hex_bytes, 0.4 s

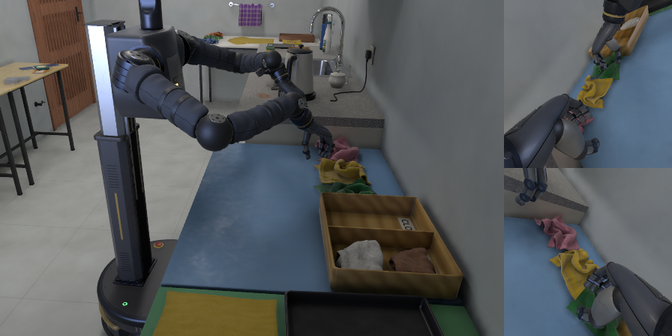R 220 547 1254, 3 100 2, 89 -4 46, 35, tips 15 22 124, 21 72 125, 4 72 125, -13 73 122, -28 75 109. L 155 493 1484, 0 100 0, -80 0 60, 38, tips 15 -21 124, 21 -73 125, 4 -73 126, -12 -74 121, -28 -76 109. Base. Camera 670, 1 43 90, 100 -2 0

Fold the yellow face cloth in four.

7C79B1A5E7C17DF8CFA138008008008008008008008008008008008008008008007DA71D9397F88037AC9EB80E8038007FF811800800819800800800800800800800800800800
